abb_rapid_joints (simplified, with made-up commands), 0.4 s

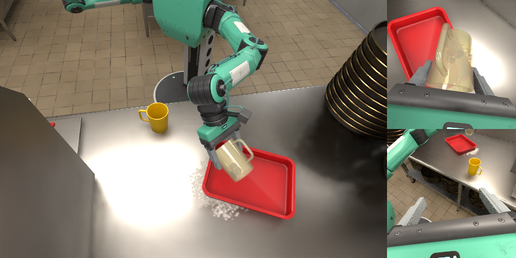R joints 88 32 -36 109 -74 81 -4, 482 -44 321, 14 84 -52, 99 -9 12, 110. L joints 107 42 -89 44 56 -97 -111, 754 630 169, 15 55 -82, 96 -26 0, 78. Torso joints 466. Camera 1052 672 710, -49 -27 -83, -55 83 5
T_ROB_R: MoveAbsJ [88.5,32.1,-35.9,109.3,-73.6,81.1,-3.9], v10, fine, tool0;
T_ROB_R: g_MoveTo 110.0;
T_ROB_L: MoveAbsJ [107.4,42.3,-88.9,43.8,55.7,-97.0,-111.1], v10, fine, tool0;
T_ROB_L: g_MoveTo 77.8;
Set_torso [465.9];

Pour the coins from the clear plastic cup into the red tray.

T_ROB_L: MoveAbsJ [105.7,46.0,-91.9,38.0,53.1,-89.2,-114.0], v300, fine, tool0;
T_ROB_L: g_MoveTo 74.3;
